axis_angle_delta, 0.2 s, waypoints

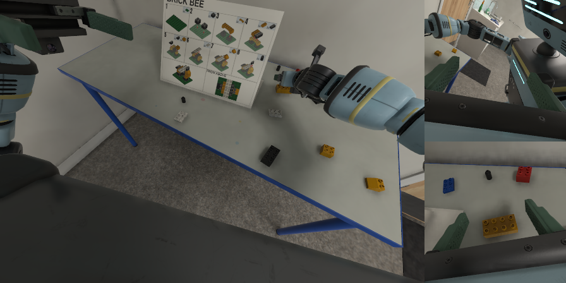R 811 -134 62, 83 12 -55, 14 -99 0, 92. L 377 223 361, -16 -98 -7, -94 13 33, 110. Base. Camera 209 18 451, 52 14 -84, 26 -97 0

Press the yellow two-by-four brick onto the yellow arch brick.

right position: 0.0 0.1 -2.7; rotation: 0.12 -0.53 0.84 0.6; gripper: 8.7
left position: 0.0 0.0 0.0
base: 0.0 0.0 0.0
